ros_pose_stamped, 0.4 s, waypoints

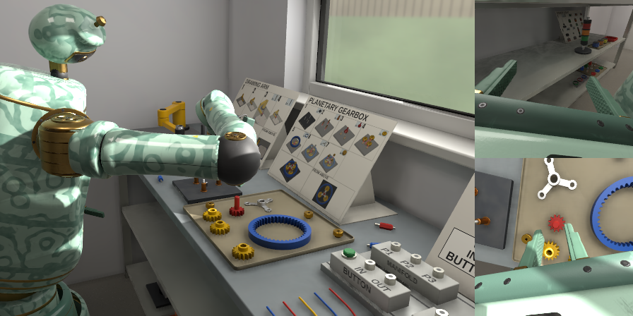R 536 -129 867, 32 12 -94, 36 -93 0, 34. L 232 310 607, 69 -72 -7, -71 -66 -25, 110. Base. Camera 24 -1100 1276, 45 84 -30, 88 -47 1
right_pose: {position: {x: 0.5365, y: -0.1294, z: 0.8673}, orientation: {x: -0.968, y: -0.180, z: -0.169, w: 0.030}}
right_gripper: {position: 0.0338}
left_pose: {position: {x: 0.2323, y: 0.3095, z: 0.6073}, orientation: {x: 0.631, y: -0.369, z: 0.656, w: 0.190}}
left_gripper: {position: 0.1100}
base: {forward: 0.0000, left: 0.0000, turn_left: 0.000}

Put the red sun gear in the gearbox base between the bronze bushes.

right_pose: {position: {x: 0.5425, y: -0.1287, z: 0.8067}, orientation: {x: -0.970, y: -0.176, z: -0.167, w: 0.028}}
base: {forward: 0.0001, left: -0.0002, turn_left: 0.000}
